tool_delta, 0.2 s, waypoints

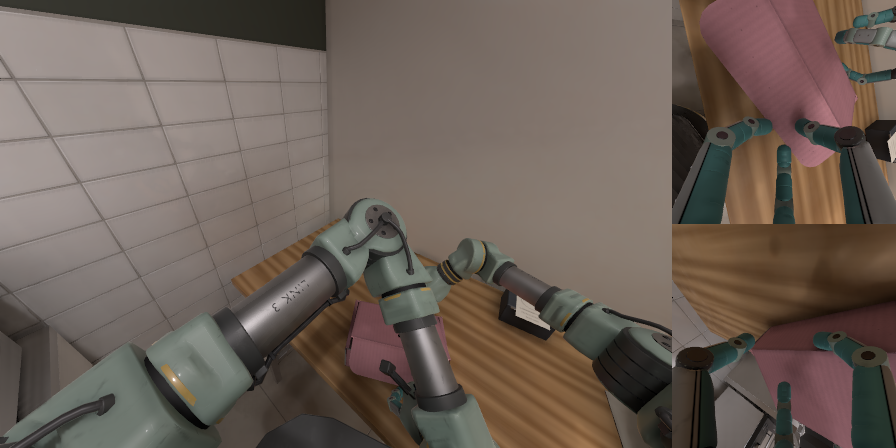R 183 527 430, -61 78 10, 20 28 -94, 76, tips 0 -46 147, 41 22 147, -40 23 147. L 159 524 213, 10 76 64, 25 -64 73, 30, tips 0 23 146, 20 -12 146, -20 -11 146. Base. Camera 1430, 0 52 85, 100 0 0

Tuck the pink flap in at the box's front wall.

R500501500500500501500t500501500i498503500m500500500 L502525492496500500499t500500500i500505500m499501501 B500500500
